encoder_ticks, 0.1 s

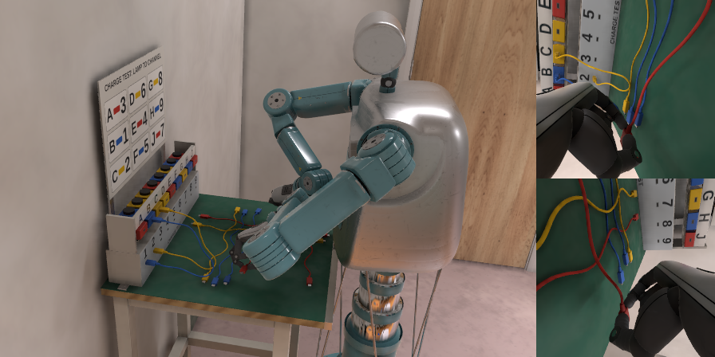R joints 87 8 -133 126 49 -115 122, 309 -190 43, -5 -65 -76, 100 -7 0, 4, tips 18 33 106, 18 59 107, 7 46 62. L joints 59 32 -101 127 4 -114 68, 367 176 42, 11 56 -82, -98 20 0, 4, tips 18 -34 106, 18 -60 108, 6 -45 63. Torso joints 317. Base. Camera 155 1277 847, 13 -89 -43, -98 -17 5
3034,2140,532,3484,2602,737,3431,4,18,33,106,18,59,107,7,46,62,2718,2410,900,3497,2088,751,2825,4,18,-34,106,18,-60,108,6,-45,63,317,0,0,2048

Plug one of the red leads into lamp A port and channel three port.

3060,2126,532,3491,2587,751,3391,0,18,40,102,19,53,104,7,45,63,2740,2437,894,3529,2089,776,2796,0,18,-40,103,19,-53,105,6,-45,63,317,0,0,2048
